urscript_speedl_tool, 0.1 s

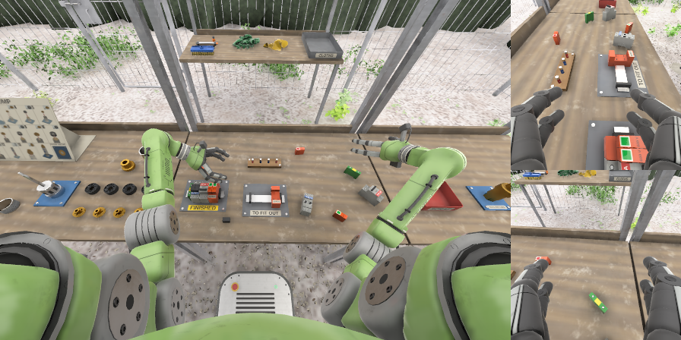R 468 502 482, -7 58 81, 100 -1 9, 126, tips 18 -74 147, 18 74 147, -18 74 147, -18 -74 147. L -132 588 429, 79 61 1, 1 1 -100, 93, tips 18 55 147, 18 -55 147, -18 -55 147, -18 55 146. Base. Head 0 54. Camera 717, 0 82 58, 100 -1 0

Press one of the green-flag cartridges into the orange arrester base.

speedl(in_tool([-0.006, 0.012, -0.002, 0.00, 0.00, 0.00]), a=5) # right
rq_move(0) # right
set_thumb([0.000, 0.000, 0.000]) # right
set_index([0.000, 0.000, 0.000]) # right
set_middle([0.000, 0.000, 0.000]) # right
set_ring([0.000, 0.000, 0.000]) # right
speedl(in_tool([0.009, 0.004, 0.009, 0.00, 0.00, 0.00]), a=5) # left
rq_move(67) # left
set_thumb([0.000, 0.000, 0.000]) # left
set_index([0.000, 0.000, 0.000]) # left
set_middle([0.000, 0.000, 0.000]) # left
set_ring([0.000, 0.000, 0.000]) # left
set_base([0.004, -0.001, 0.00])
set_head([0.00, 0.00])
